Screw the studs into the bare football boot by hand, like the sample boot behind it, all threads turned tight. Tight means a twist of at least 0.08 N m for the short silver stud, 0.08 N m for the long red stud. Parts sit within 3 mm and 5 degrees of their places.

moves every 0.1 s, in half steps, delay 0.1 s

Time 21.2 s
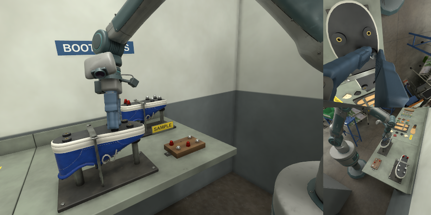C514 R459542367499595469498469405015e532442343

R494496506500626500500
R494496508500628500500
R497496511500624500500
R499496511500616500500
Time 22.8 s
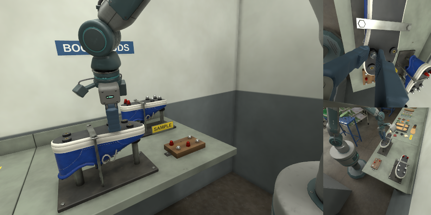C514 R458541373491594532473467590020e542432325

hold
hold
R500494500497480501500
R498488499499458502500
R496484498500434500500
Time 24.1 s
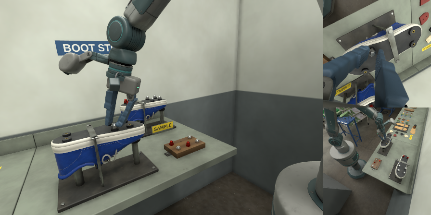C514 R456539370468595504406468508020e549429330

R506496489498392500500
R508498488498386499500
R510498490500384500500
R514498491500382500500
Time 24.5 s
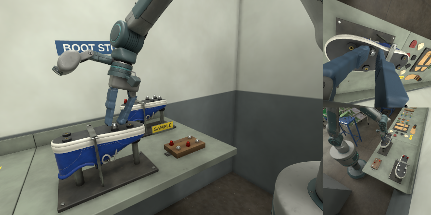C514 R457539368474595481425468442020e544433336

R514498492500382500500
R515500495499382498500
R514500499500382498500
R514498502500384498500
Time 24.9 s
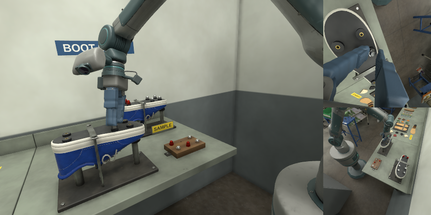C514 R459539367497595469493469405020e535440341

R514498503500384500500
R516498504500384500500
R513498506501382498500
R510498510501384499500
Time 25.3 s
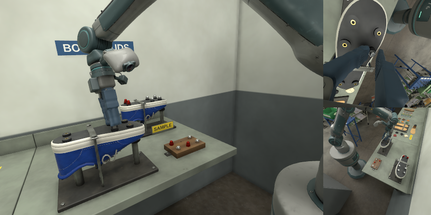C514 R461539367521595476565468431020e527446341

R506498510502384499500
R507498513502384499500
R504498512502382500500
R501500512502382502500
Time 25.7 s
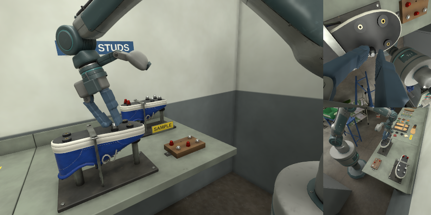C514 R462539370532595500595468501020e524446336

R497504510501390502500
R496508507502414501500
R497510503503440500500
R499506501500470500500
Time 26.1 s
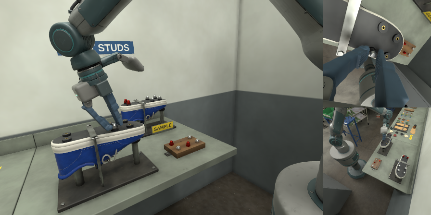C514 R461541372523595522568468565020e528441330

hold
R503496501501500502500
hold
hold
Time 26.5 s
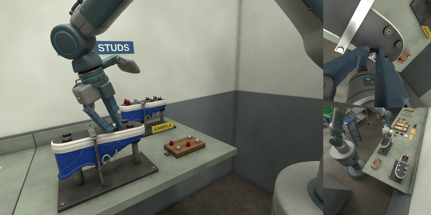C514 R461542372520595526559468574020e529440329

R502498499500502500489
hold
hold
hold
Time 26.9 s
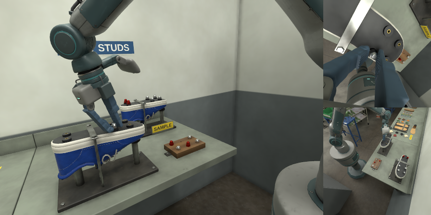C514 R461542372520594526559467574020e529440329

hold
hold
R504496499498510501500
R505496497498554501500
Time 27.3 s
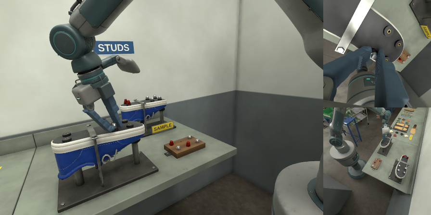C514 R461542372520594526559467573015e529440329

R507496492498598501504
R507496490500622500500
R505496489500626500500
R502496490500626500500
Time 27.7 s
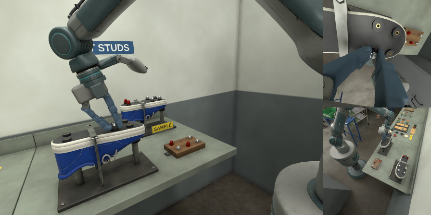C514 R462542370530595510590468530015e524445333

R500496490500626500500
R497496490500628500500
R496496493500628500500
R494496494500626500500
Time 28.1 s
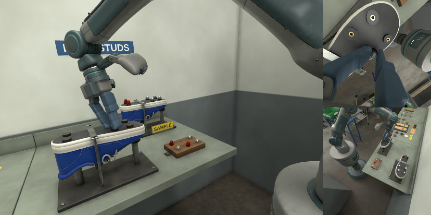C514 R461542368527595483580468449015e524448340

R493496495500626500500
R491496499500626500500
R493496501500626500500
R493496503500626500500
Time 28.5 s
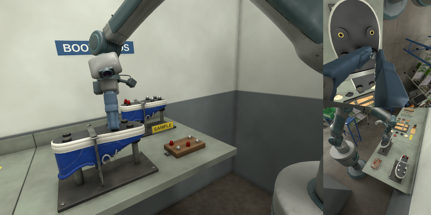C514 R459542367503595468510468406015e532443343

R494496506500628500500
R494496508500628500500
R496496509500624500500
R498496510500616500500
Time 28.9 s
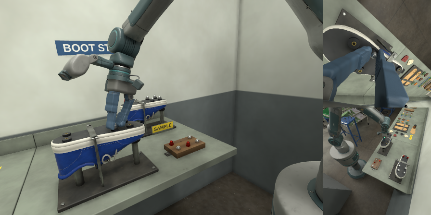C514 R457542368477595478433468433015e542435338

R500496510499610502500
R503496508499602502500
R504494507500592502500
R506496506498586500500
